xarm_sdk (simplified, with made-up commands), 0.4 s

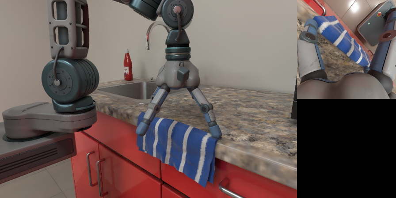R 319 -368 921, 1 0 -100, 0 100 0, 160, tips 0 -106 151, 124 0 138, 0 106 151, -124 0 138. Camera -50 -664 1096, 65 72 -23, 74 -68 -3
arm.set_servo_cartesian([318.8, -368.4, 920.6, -179.8, 0.3, 179.7])
arm.set_gripper_position(850)
arm.move_thumb(0.0, -105.7, 151.1)
arm.move_index(123.9, 0.0, 138.1)
arm.move_middle(0.0, 106.5, 150.9)
arm.move_ring(-124.0, 0.0, 138.2)

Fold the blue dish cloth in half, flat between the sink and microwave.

arm.set_servo_cartesian([328.7, -368.1, 917.5, -180.2, 0.2, 179.7])
arm.move_thumb(0.0, -103.9, 152.1)
arm.move_index(123.6, 0.0, 138.4)
arm.move_middle(0.0, 103.9, 152.4)
arm.move_ring(-124.0, 0.0, 138.3)
